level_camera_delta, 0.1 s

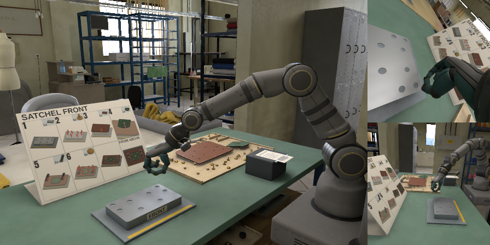R -92 374 828, -6 100 1, -99 -6 11, 0, tips 14 31 90, 16 45 92, 6 37 57. Base. Camera 450, 0 24 97, 100 1 0

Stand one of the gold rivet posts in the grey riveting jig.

R453500455500500501501t500502499i500498499m500500500 B500500500
